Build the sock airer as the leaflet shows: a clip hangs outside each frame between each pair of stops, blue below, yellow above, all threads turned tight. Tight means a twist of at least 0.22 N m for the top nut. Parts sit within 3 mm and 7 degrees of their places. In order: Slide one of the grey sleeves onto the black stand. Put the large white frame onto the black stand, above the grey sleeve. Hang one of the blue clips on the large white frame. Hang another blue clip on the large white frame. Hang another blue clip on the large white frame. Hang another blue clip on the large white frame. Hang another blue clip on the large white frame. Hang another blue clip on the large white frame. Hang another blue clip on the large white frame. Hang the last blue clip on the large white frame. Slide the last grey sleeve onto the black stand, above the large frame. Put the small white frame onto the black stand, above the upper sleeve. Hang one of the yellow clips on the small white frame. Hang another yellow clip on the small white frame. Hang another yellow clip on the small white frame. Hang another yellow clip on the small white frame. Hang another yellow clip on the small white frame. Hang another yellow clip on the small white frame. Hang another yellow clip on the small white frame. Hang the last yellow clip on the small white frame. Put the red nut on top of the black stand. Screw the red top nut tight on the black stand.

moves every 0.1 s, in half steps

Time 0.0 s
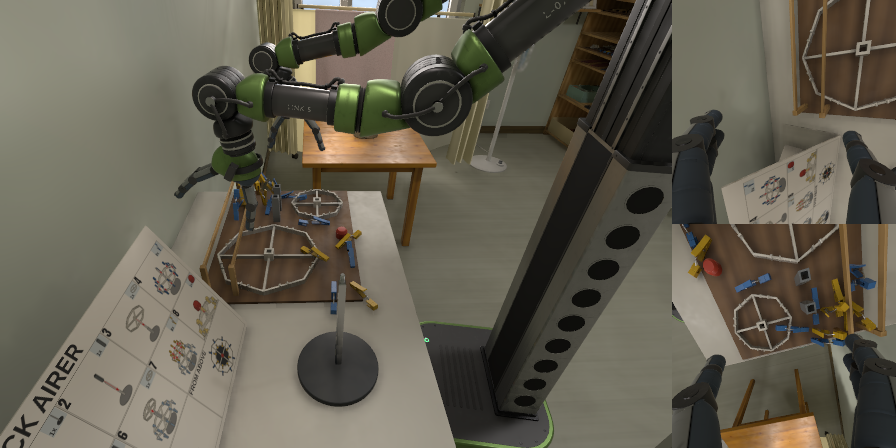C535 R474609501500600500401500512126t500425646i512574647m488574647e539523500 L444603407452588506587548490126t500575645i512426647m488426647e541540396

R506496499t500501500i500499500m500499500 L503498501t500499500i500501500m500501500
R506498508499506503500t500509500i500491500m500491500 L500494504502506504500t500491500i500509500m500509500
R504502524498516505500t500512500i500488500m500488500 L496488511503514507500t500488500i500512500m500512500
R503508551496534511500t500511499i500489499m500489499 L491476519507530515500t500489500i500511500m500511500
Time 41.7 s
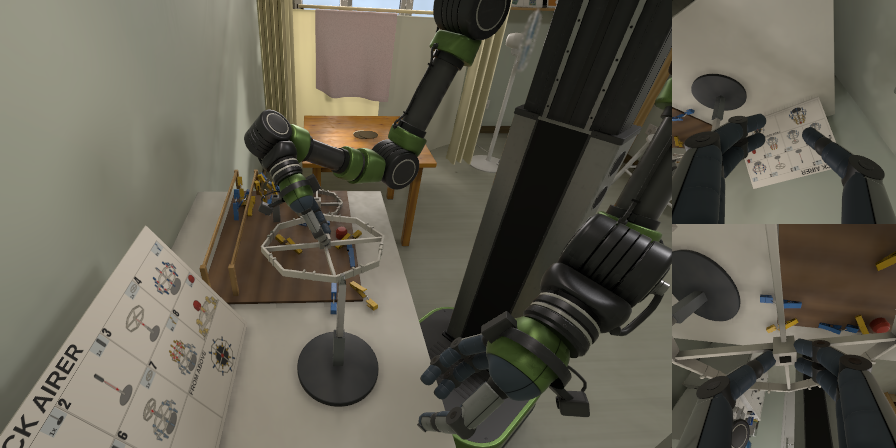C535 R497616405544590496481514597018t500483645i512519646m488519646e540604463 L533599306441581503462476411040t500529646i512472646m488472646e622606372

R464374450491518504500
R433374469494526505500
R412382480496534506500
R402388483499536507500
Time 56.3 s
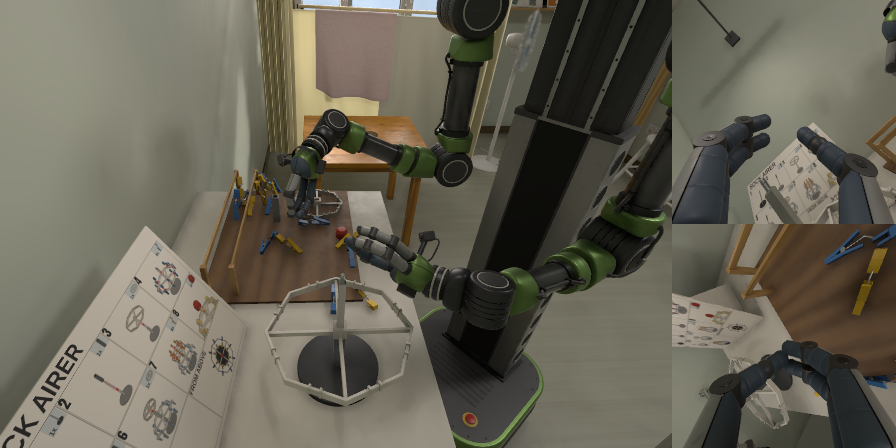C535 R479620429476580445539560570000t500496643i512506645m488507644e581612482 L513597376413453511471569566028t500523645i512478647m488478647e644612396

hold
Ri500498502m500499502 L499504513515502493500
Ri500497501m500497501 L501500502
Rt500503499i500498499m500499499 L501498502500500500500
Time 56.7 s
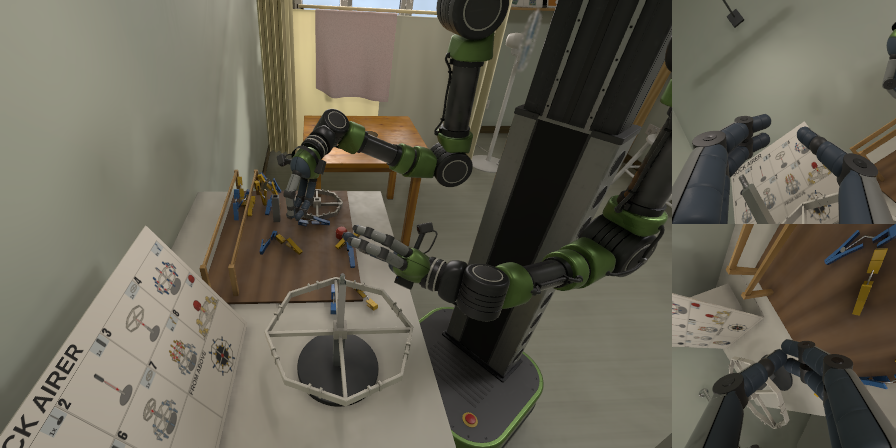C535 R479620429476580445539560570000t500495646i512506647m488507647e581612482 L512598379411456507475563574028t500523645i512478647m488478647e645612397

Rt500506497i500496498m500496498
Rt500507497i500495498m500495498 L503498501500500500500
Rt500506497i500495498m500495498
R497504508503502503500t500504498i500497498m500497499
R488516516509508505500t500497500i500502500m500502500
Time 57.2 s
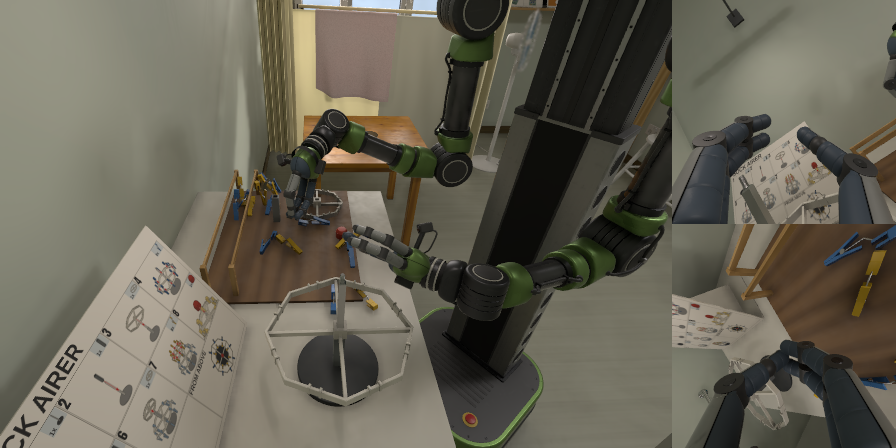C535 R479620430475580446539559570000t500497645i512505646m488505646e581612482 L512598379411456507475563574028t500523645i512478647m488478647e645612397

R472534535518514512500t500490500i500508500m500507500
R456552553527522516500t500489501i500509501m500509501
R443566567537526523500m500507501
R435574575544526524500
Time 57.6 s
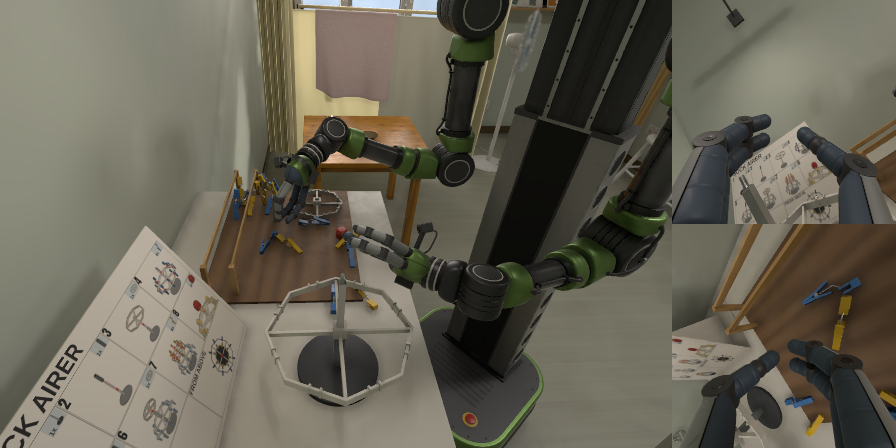C535 R470630439461585464543551574010t500486645i512513647m488513647e583611482 L512598379411456507475563574028t500523645i512478647m488478647e645612397

R432576579547524527500
R433576576549522526500
R443566567544518524500
R457550550535512519500
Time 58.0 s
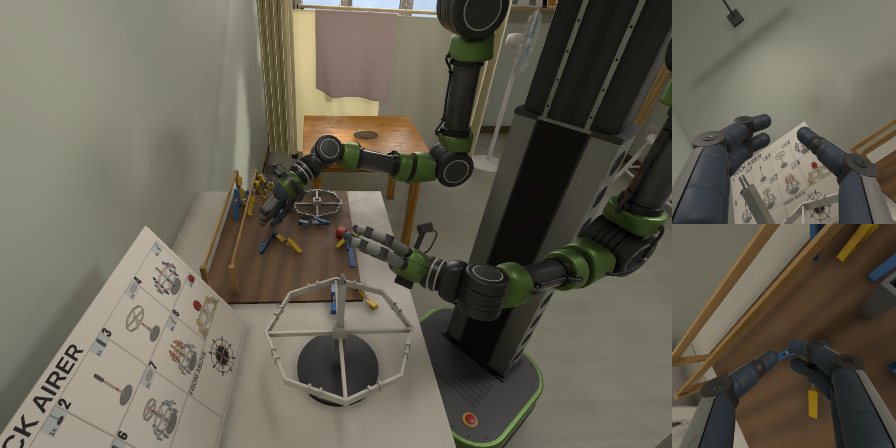C535 R459641451448585490546538580011t500485645i512514647m488514647e582612482 L512598379411456507475563574028t500523645i512478647m488478647e645612397

R475530531524508514500
R490514516
hold
hold
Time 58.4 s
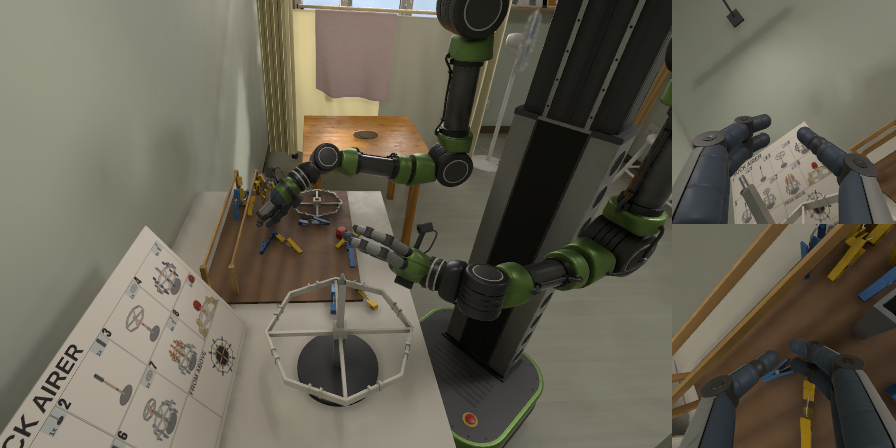C535 R456645456443582500546532582011t500485645i512514647m488514647e581612482 L512598379411456507475563574028t500523645i512478647m488478647e645612397

hold
R500500500
R496506502501498502500
R490514502
R482526504501496502500
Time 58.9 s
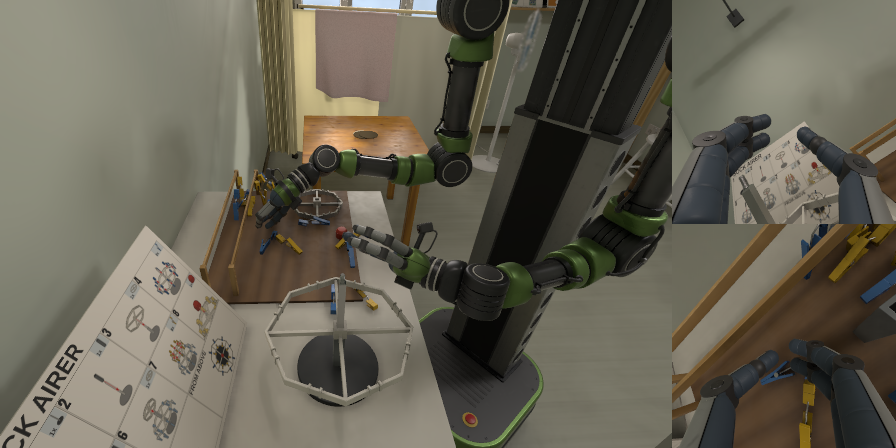C535 R455647456442581500546532583011t500485645i512514647m488514647e581612482 L512598379411456507475563574028t500523645i512478647m488478647e645612397

R475536503501496502500
R474538501
R477532497
R485520491
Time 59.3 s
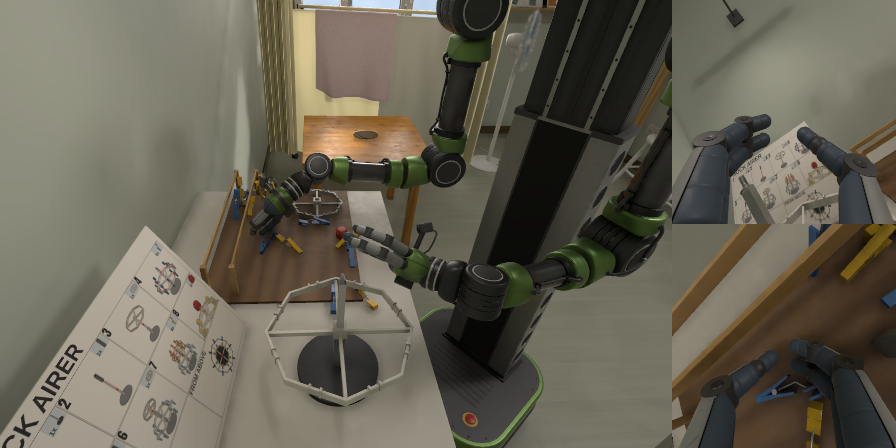C535 R450653456442581500544532584011t500485645i512514647m488514647e577612482 L512598379411456507475563574028t500523645i512478647m488478647e645612397

R492512486
R499504478
R502500471
R505498463
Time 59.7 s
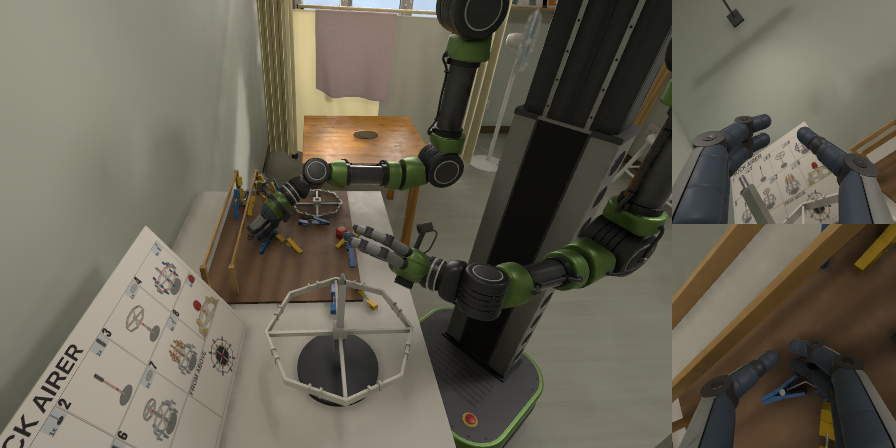C535 R449654452442581500544532584011t500485645i512514647m488514647e575612482 L512598379411456507475563574028t500523645i512478647m488478647e645612397

R504498456
R505498452
R504496450
R506496454
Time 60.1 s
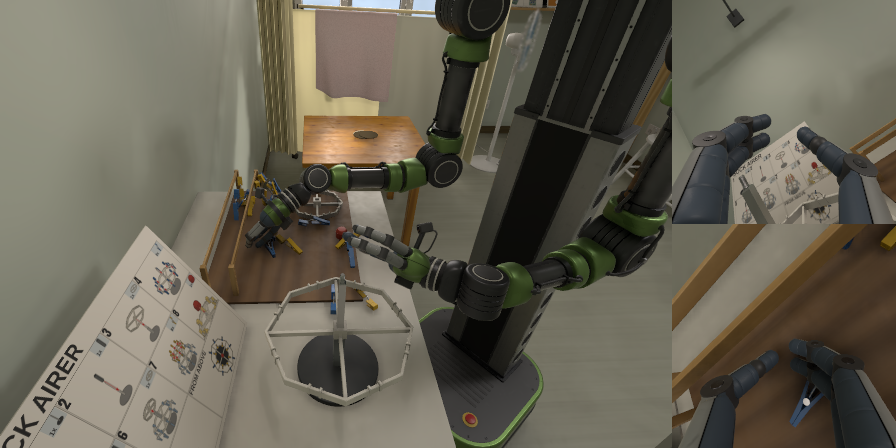C535 R450654443442581500544532584011t500485645i512514647m488514647e574612481 L512598379411456507475563574028t500523645i512478647m488478647e645612397

R509492461
R517482475
R528468490
R542452501
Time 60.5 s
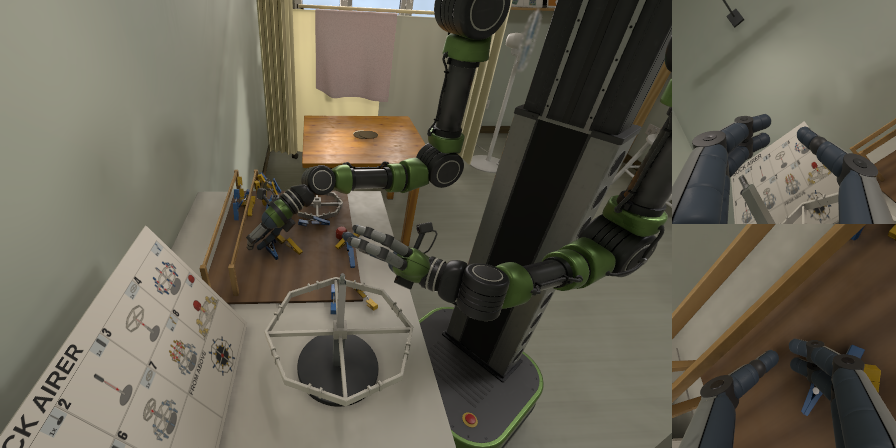C535 R453651439442581500544532584011t500485645i512514647m488514647e574612482 L512598379411456507475563574028t500523645i512478647m488478647e645612397

R555440506
R564430506
R569426506
R570426506
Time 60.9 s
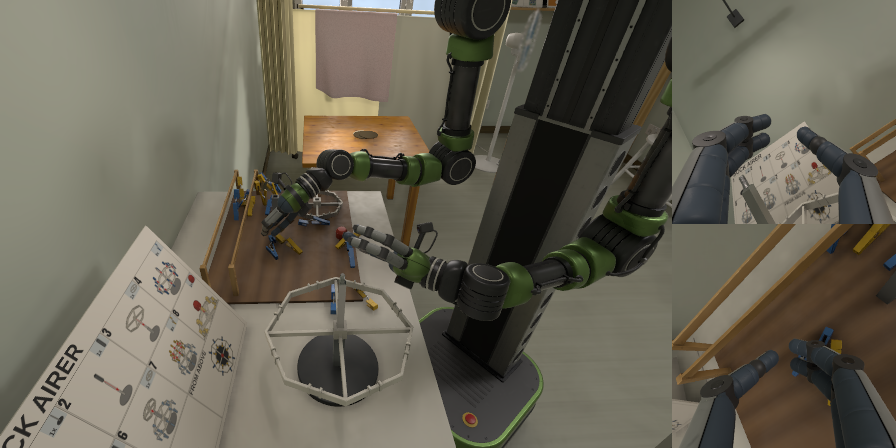C535 R464639440441581499544532584011t500485645i512514647m488514647e583611485 L512598379411456507475563574028t500523645i512478647m488478647e645612397

R568430505
R556442503
R541456503
R525474502
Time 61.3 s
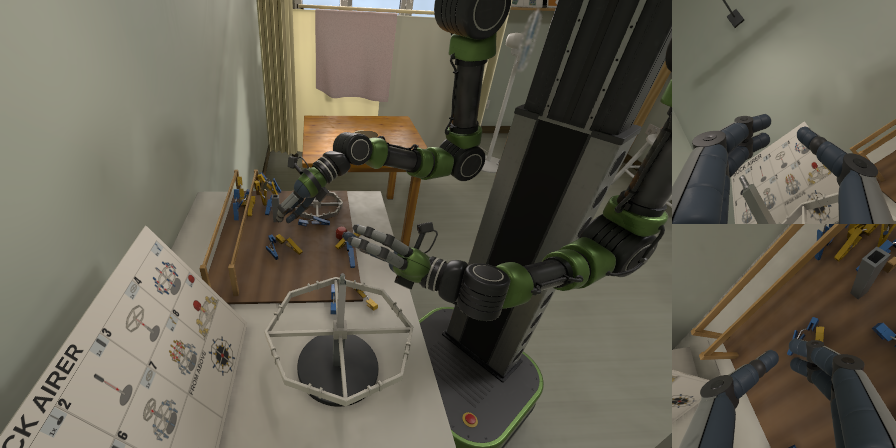C535 R473630441441581499544532584011t500485645i512514647m488514647e590610488 L512598379411456507475563574028t500523645i512478647m488478647e645612397

hold
hold
hold
R497504499499502494500t500496500i500504500m500504500
R492512497497506484500t500494500i500506500m500506500
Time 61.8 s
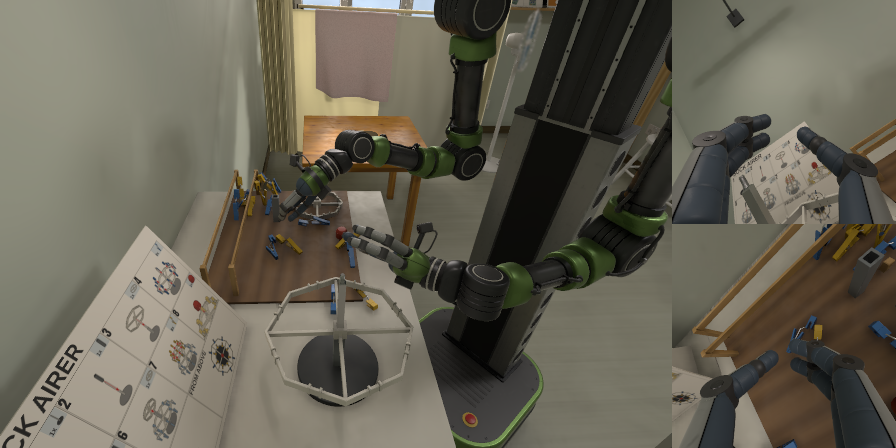C535 R473629441442582500544532584013t500484646i512515647m488514647e591610489 L512598379411456507475563574028t500523645i512478647m488478647e645612397

R484526494495510469500 L503500501
R479538492494514457500
R474544490492520449500
R471546489492524444500t500499500
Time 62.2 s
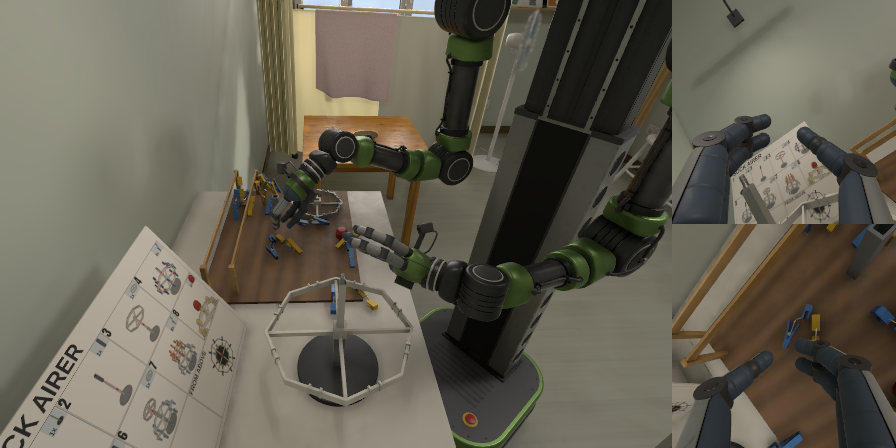C535 R470635439462592500557523579023t500480646i512520647m488519647e579612483 L512598379411456507475563574028t500523645i512478647m488478647e645612397

R472546491492526444500
R474542492494524448500
R481534491496520458500
R486524493498516470500
